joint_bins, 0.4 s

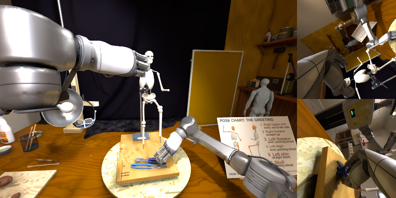R joints 66 36 -55 53 -48 93 43, 658 -60 92, 12 63 -77, -89 41 20, 19, tips 16 34 133, 25 70 135, 7 68 135, -11 65 131. L joints 103 74 -56 138 53 -54 -5, 543 66 524, 98 -3 -18, 3 100 -1, 74, tips 11 -6 134, 25 -95 136, 7 -97 136, -12 -96 132. Torso joints 555. Base. Head 0 15. Camera 149 0 542, 96 0 -26, 0 -100 0

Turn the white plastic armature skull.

117 140 136 153 123 84 161 10 128 128 128 128 127 128 128 128 128 128 128 128 128 128 128 128 128 128 128 184 128 128 128 128 128 128 128 128 128 128 128 128 128 128 128 128 128 128
